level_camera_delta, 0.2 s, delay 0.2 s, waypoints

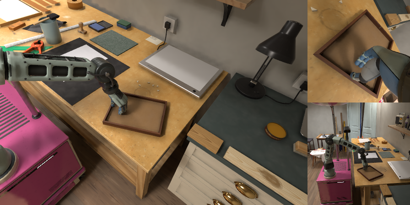R -109 661 551, -30 95 7, 93 31 -20, 21, tips 13 22 104, 18 54 104, 4 57 104, -10 60 102, -23 62 92. Camera 1586, 7 75 66, 100 -9 0

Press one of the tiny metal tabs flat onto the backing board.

R499503500500500500514t499495501i500511502m499507503r500498500l500498500
